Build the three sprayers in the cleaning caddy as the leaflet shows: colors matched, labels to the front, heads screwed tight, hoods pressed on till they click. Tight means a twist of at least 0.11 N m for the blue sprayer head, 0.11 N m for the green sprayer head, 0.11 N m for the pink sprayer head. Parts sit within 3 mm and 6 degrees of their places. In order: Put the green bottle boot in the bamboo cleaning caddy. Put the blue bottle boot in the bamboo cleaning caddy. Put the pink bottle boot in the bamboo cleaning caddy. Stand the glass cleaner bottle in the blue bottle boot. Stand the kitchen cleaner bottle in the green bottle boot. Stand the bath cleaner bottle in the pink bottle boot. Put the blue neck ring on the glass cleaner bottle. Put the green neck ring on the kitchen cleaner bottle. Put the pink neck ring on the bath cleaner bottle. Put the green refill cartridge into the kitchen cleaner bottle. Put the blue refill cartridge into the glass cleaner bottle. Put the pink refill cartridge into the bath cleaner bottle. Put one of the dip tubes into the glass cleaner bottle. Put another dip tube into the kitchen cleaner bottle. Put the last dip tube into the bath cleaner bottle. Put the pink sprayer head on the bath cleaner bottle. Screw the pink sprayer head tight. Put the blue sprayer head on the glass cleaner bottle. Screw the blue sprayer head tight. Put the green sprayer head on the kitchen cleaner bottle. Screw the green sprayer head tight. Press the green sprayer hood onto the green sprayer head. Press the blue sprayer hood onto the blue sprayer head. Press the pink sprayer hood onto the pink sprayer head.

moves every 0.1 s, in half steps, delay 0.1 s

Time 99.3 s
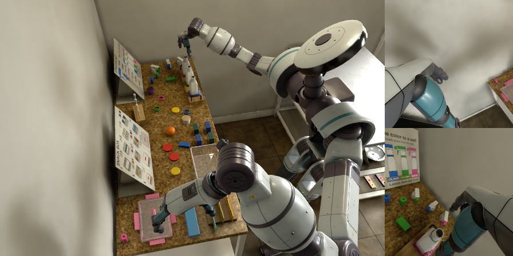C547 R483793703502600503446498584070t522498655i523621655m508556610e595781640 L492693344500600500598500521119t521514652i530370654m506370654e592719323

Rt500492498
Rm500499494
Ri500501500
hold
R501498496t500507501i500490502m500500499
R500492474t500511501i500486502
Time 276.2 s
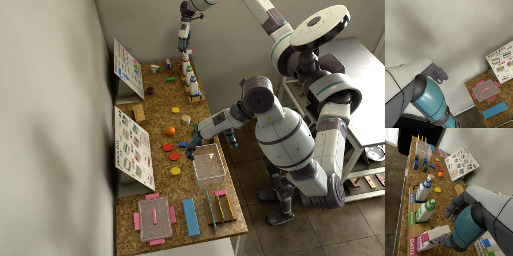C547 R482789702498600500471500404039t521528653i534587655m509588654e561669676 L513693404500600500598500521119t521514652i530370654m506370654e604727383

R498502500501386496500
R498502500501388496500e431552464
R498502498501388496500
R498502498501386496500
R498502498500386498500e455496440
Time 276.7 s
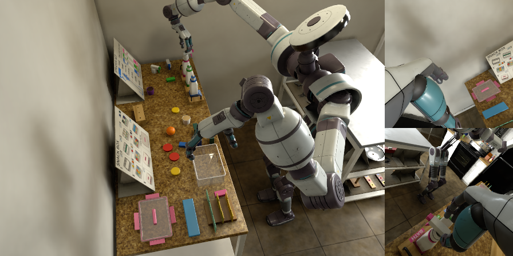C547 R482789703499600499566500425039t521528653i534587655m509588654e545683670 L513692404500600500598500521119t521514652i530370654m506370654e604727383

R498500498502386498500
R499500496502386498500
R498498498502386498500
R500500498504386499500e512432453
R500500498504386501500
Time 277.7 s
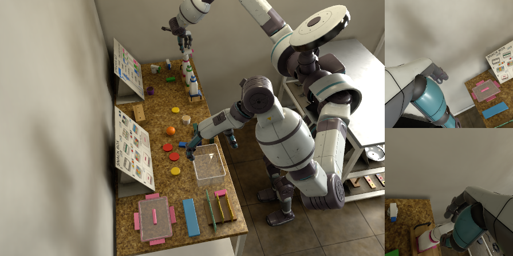C547 R482790702502600498538501592039t521528653i534587655m509588654e550658652 L513693403500600501598500521119t521514652i530370654m506370654e603727383

R502504498500394502500
R503518496500414502500e562486553
R502532498500440502500e557518583
R498542500500468502500e539536582
R498538500498486502500e524536563
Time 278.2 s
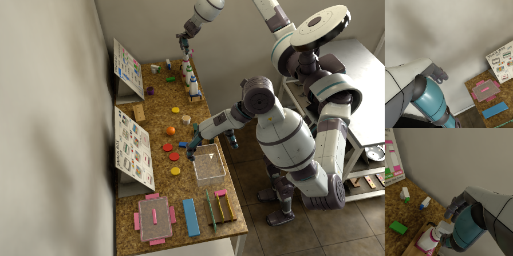C547 R482794702502600500465501594039t521528653i534587655m509588654e566651662 L513693403500600501598500521119t521514652i530370654m506370654e604727383

R498524498e510524534
R498508498500500502500e504510513
hold
hold
hold
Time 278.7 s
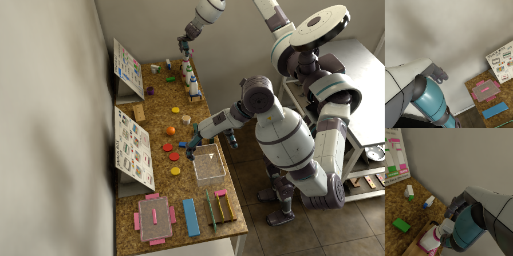C547 R482797702501600499462501593039t521528653i534587655m509588654e569657671 L513693403500600500598500521119t521514652i530370654m506370654e603727383

Rt500501500i500498500m500499500
Rt500505500i500494500m500496500
Ri500494500m500495500
Rt500504500i500493500m500495500
Rt500504500i500493500m500495500
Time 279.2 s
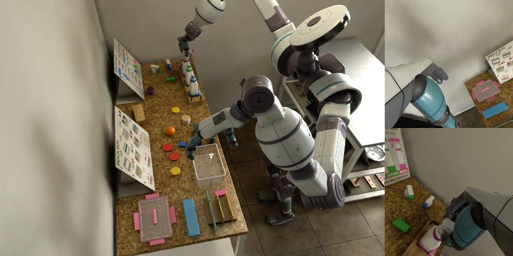C547 R482798702501600499462501593030t522532653i534582655m509584654e569657671 L513693404500600500598500521119t521514652i530370654m506370654e603727383

Ri500493500m500495500
Rt500503500i500493499m500495500
Rt500504500m500495500
Rt500499500i499499499m500495500
R502498500500518500500t500502500i499498500m500499500e507516521
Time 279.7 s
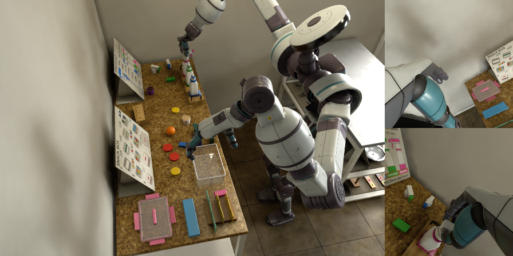C547 R482798702501600499462501593020t522535653i535575655m509577655e569656671 L513692404500600500598500521119t521514652i530370654m506370654e604727383

R502496502500542502500t501517496i498491498m499493497e514540549
R501496504500572502500t503531490i498485495m499488494e488548534
R501500504500598500500t505537485i497482492m499483491
R498500500500612498500
R497500493498614498500t506536486i496481493m498480491
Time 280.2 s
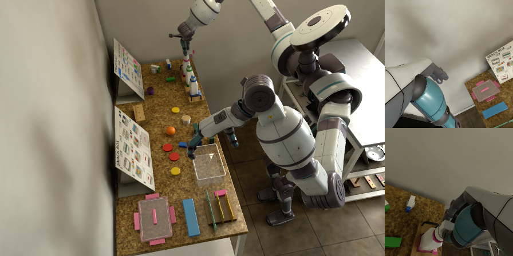C547 R483797703499600499519501598016t520538653i534572654m510577655e566664676 L513692404500600500598500521119t521514652i530370654m506370654e603727383

R497500493498614498500m498479490
R500500498498616498500
R502502500498616500500
R500502500498614500500
R498502500498614500500
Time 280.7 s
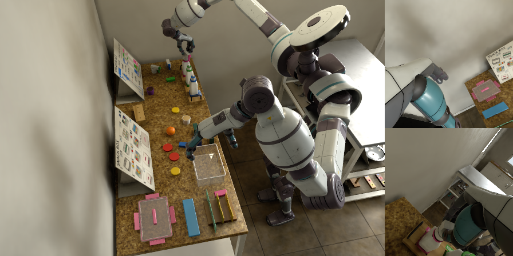C547 R483797703499600500594500534016t520538653i533572655m510577655e550678671 L513692404500600500598500521119t521514652i530370654m506370654e603727383

R498500498498614500500
R498502500498616502500
R498500500498616502500
R500500502498616502500e533522544
R500500502500614502500
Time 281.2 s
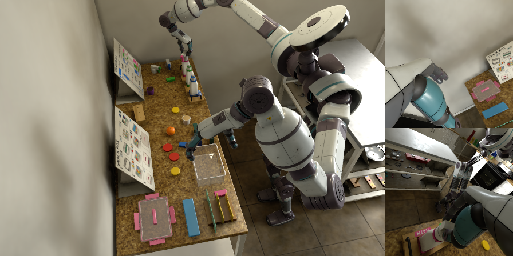C547 R482797702501600500578499438016t520538653i533572655m510577655e548691678 L513693404500600500598500521119t521514652i530370654m506370654e603727383

R500500500500614502500
R500500500499616504500e578468552
R500500502499614504500
R500498502500612502500t508536486i497481492
R502498502500612502500e582432518
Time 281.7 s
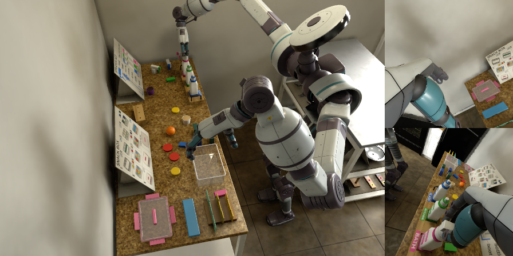C547 R482797702501600500489500401016t520538653i533572655m510577655e563687689 L513693404500600501598500521119t521514652i530370654m506370654e603727383

R502498502502614502500
R502498502502604502500e567428497
R502498502502584502500
R504498503502554502500
hold
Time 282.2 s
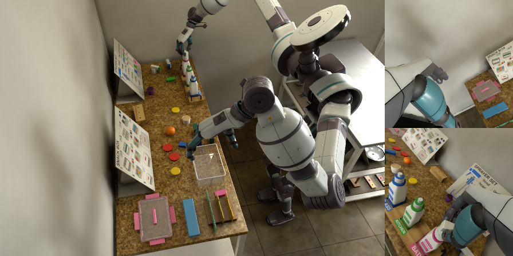C547 R482797702501600499417500444016t521538653i534572655m510576655e580671690 L513692403500600501598500521119t521514652i530370654m506370654e604726383

R502502502502506500500
hold
hold
R500498500
Rt506530490i497485494m498484493
Rt502512497i499494498m499494497
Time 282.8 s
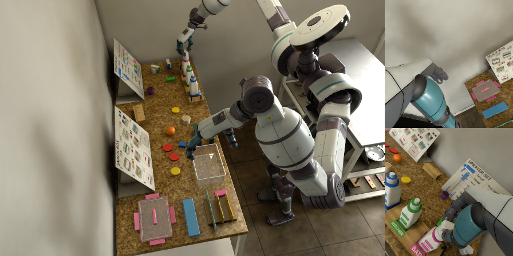C547 R482797702500600499414499449016t521538653i534572655m510576655e582669689 L513693404500600500598500521119t521514652i530370654m506370654e604727383

Rt500499500i500501500m500501500
hold
Rt500499500m500501500
Ri500501500m500501500
Rt500498500i500502500m500503500
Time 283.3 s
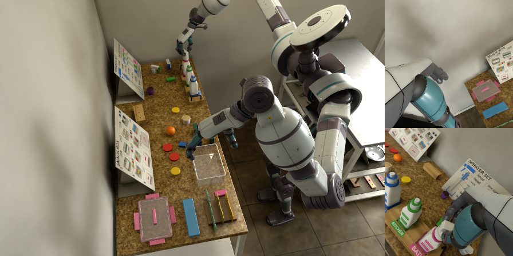C547 R482797702500600499414500449021t520535653i534574655m510578655e581669689 L513693404500600500598500521119t521514652i530370654m506370654e604727383

Rt501495499i500508499m500506499
Rt501492499i499512499m500508499
Rt501494500i500511500m500507500
Rt500498500
Ri500502500
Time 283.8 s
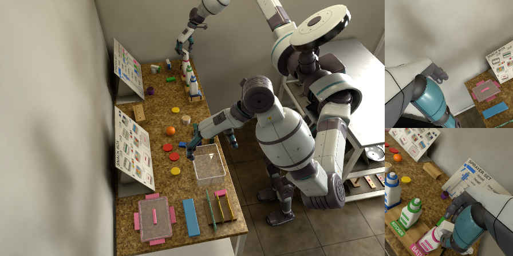C547 R482797702500600500414500449038t521528653i534586655m510587654e581669689 L513693404500600500598500521119t521514652i530370654m506370654e604727383

Rt500501500
Re490492488
Re476484474
Re465480466
R498500498e462482463
Re460482461
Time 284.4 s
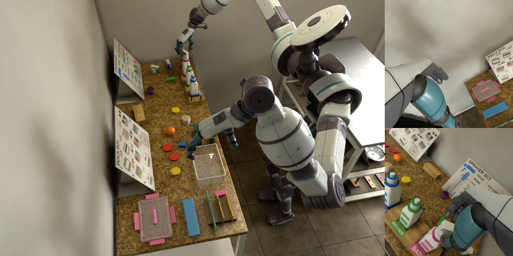C547 R482797703500600500414500449038t521528653i534587655m510587655e577666685 L513693404500600500598500521119t521514652i530370654m506370654e604727383

Re458484458
R500488500500496500500
R500466500500490500500
R500454500500468500500
R500462500500432500500
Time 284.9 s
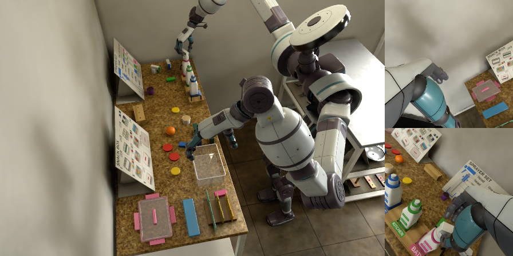C547 R482795702500600500416500446038t521528653i534587655m510587655e570662677 L513693404500600500598500521119t521514652i530370654m506370654e604727383

R500484500500404498500e456556511
R497500504500390498500e439574510
R497504504500384498500
R498502502501384496500e429574490
R502502500501384496500
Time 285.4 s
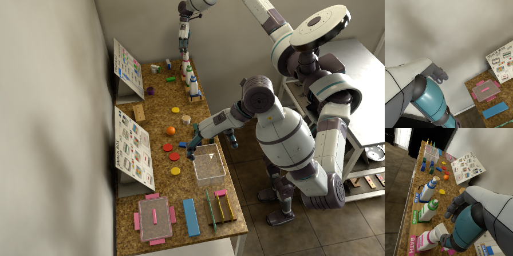C547 R481789702498600500482500402038t521528653i533587655m510587655e560673679 L513692404500600500598500521119t521514652i530370654m506370654e604727383

R502500498501384496500e426550459
R500498498500384498500
R498502498501384496500
R500502500503384496500e455490442
R500502500502384498500
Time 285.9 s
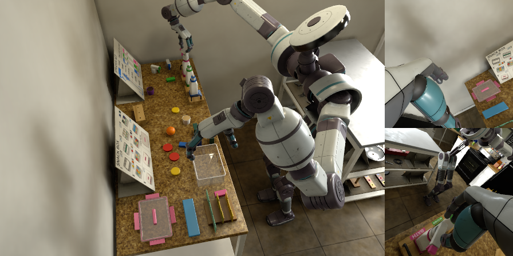C547 R482789703498600499575501434038t521528653i533587655m510587655e545684670 L513693404500600500598500521119t521514652i530370654m506370654e603727383

R500498498502384498500
R502500498502384498500e504440452
R500498500502384500500
R500498500502384500500
R500498500504384501500
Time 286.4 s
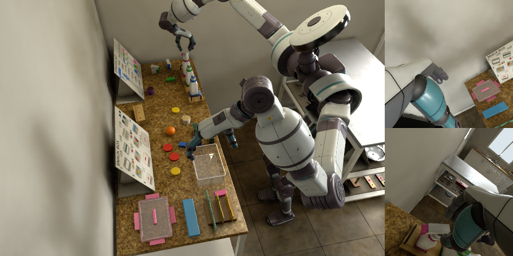C547 R482790702499600497595501531038t521528653i533587655m510587655e543671659 L513693404500600500598500521119t521514652i530370654m506370654e604727383

R500498500504384501500e553426487
R500498500502384502500
R500498498500384502500e569440510
R500500498500382502500
R500502498500382502500
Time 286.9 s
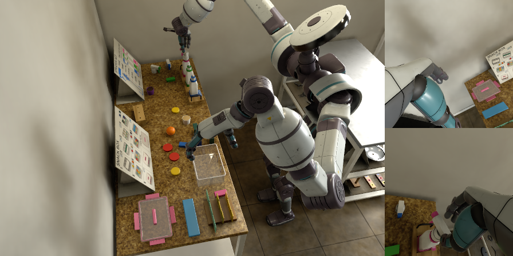C547 R482789702501600498523502597038t521528653i533587655m510587655e558655658 L513693404500600501598500521119t521514652i530370654m506370654e604727383

R500502498500384502500
R502502498500384502500e583488559
R503502496498388502500
R501502496498400502500e547500534
R498502498497410504500
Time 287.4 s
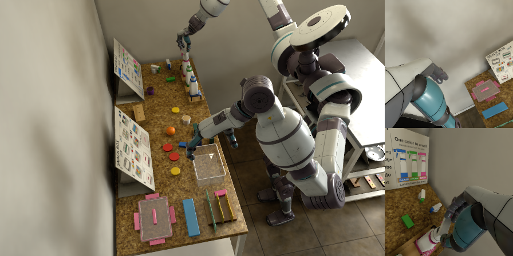C547 R482789702502600500428502569038t521528653i533587655m510587655e577649669 L513692404500600501598500521119t521514652i530370654m506370654e604727383

R496498499498408502500e475498480
R496496497498400502500e467510488
R501500496498394500500
R502502498498388500500
R506512503496398497500
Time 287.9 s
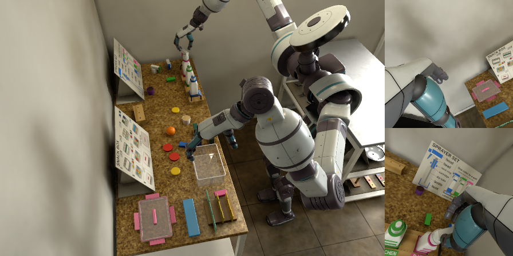C547 R480788701500600501400500490038t521528653i533587655m510587655e573651668 L513693403500600501598500521119t521514652i530370654m506370654e604727383

R506524503496422497500
R504538501496450497500
R500542498498474498500
R500534498498490498500
hold
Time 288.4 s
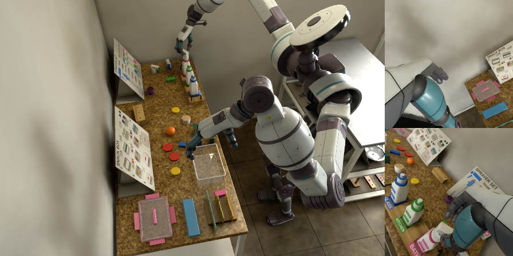C547 R481794702500600501424501435038t521528653i533587655m510587655e567664676 L513693404500600500598500521119t521514652i530370654m506370654e604727383

hold
hold
hold
hold
R498502500
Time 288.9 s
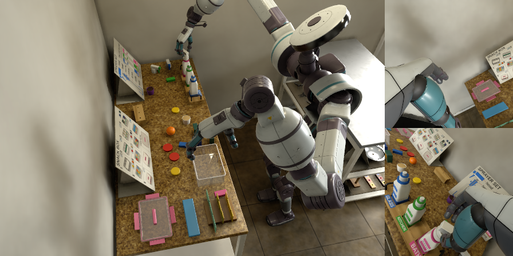C547 R482796702501600500425501434038t521528653i533587655m510587655e566665677 L513692404500600500598500521119t521514652i530370654m506370654e604727383

R498502498
hold
hold
hold
Rt500503500i500497500m499496500
Rt500504500i500495500m499495500
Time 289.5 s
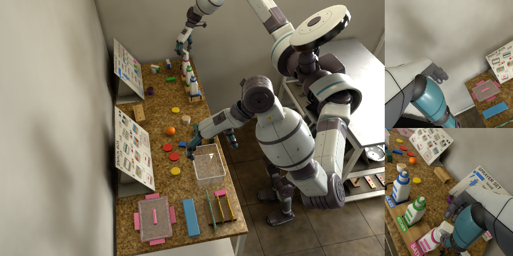C547 R481797702501600500425501434038t521528653i533587655m510587655e566665677 L513692404500600500598500521119t521514652i530370654m506370654e604727383

Rm500495500
Rt500503500i500495500m500495500
Rt500503500i500495500m500495500
Rt500503500i500495500m500495500
Rt500504500i500495500m500495500
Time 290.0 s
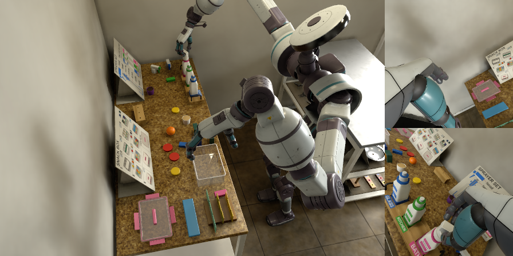C547 R481797702501600500425501434027t522533653i534580655m509580655e566665677 L513693404500600500598500521119t521514652i530370654m506370654e604727383

Rt500504500i500495500m500495500
Rt500504500i500495500m500495500
Rt500499500i500500499m500498500
R500500500500514502500t501513497i499494498m500494497
R502500502500538502500t503527491i498488496m499489494
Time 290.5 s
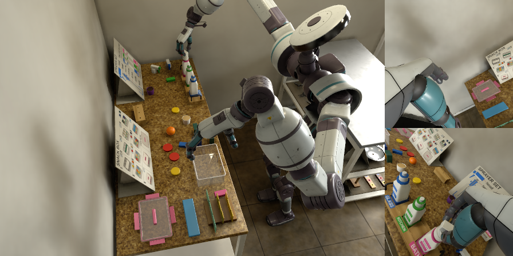C547 R481797702501600500425501434019t521535654i534575655m509574655e566665677 L513693404500600500598500521119t521514652i530370654m506370654e604727383

R504500503500568502500t504538485i497483494m499484491
R502498500500594502500t504536486
R502498500500604502500t504536486i497482494m498483492
R502498500502596500500
R502500500502588500500i498482493
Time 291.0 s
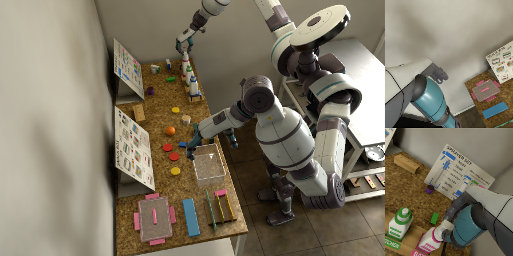C547 R481797702500600499400500491016t521538653i533574654m510574654e574657676 L513692404500600500598500521119t521514652i530370654m506370654e604727383

R502500500502586500500e565522560
R502500500502586500500
R500498500502588500500
R498500498502598498500e463514490
R496498497502610498500
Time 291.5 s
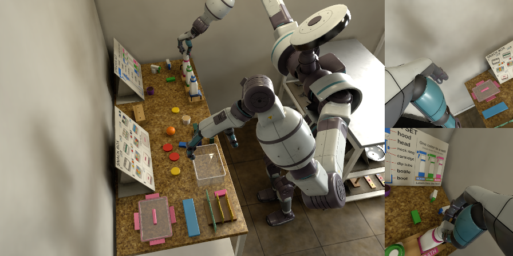C547 R482797702500600499423501564015t520537653i534573654m508574654e585661685 L513692404500600500598500521119t521514652i530370654m506370654e604727383

R496500497502616498500e409508450
R498498498502618498500
R500500498500618498500
R500502498500618498500e410540456
R500500500500618498500t506537486i496484494
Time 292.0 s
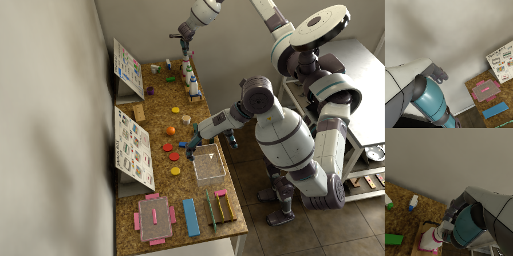C547 R482797702499600499514501599015t520537653i534573654m508574654e565665676 L513693403500600500598500521119t521514652i530370654m506370654e604727383

R498500498499616496500
R496500497498616498500
R498502498498618498500
R500502498498618498500
R500502500498612500500
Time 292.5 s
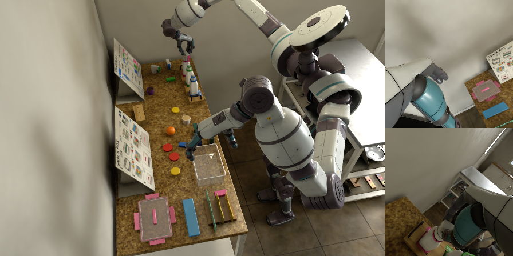C547 R482797702499600500593501537015t520538653i533574654m508574654e549679671 L513693404500600500598500521119t521514652i530370654m506370654e603727383

R498500500498586500500
R498500502498558500500
R498500500498542500500
R498500498498540502500
R500500500498540502500
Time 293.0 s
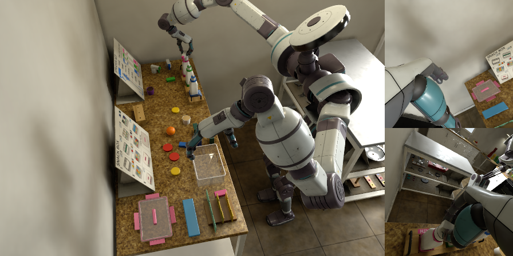C547 R482797703500600500595500468015t520538653i533574655m508574654e546689675 L513692404500600500598500521119t521514652i530370654m506370654e603727383

R500500502498538502500
R500500502498538500500
R500500500500538500500
R500500498500538502500
R500500498500540502500
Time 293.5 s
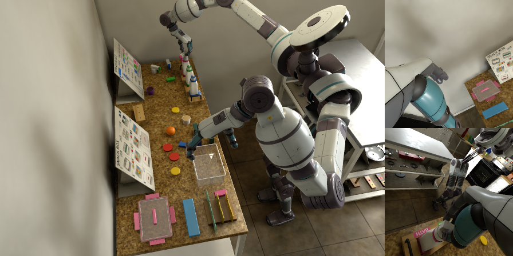C547 R482797703501600500578499437015t520538653i533574655m508574654e548693679 L513692404500600500598500521119t521514652i530370654m506370654e603727383

R500500500498540502500
R500500502498540502500e519498517
R500500502500548502500
R500500500500554500500
R502500500498538500500
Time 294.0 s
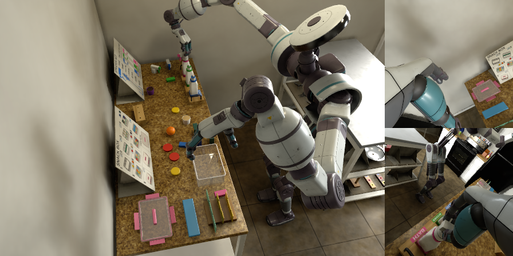C547 R482797703500600500549500413015t520538653i533574655m508574654e554692684 L513692404500600500598500521119t521514652i530370654m506370654e604727383

R500500500
R498500500500502502500
hold
hold
hold
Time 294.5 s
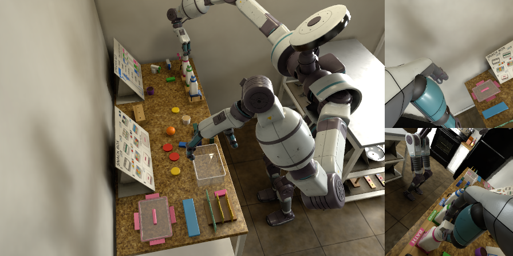C547 R482797703500600499534499406015t520538653i533574655m508574654e557692686 L513693404500600500598500521119t521514652i530370654m506370654e604727383

hold
hold
R502498500
hold
hold
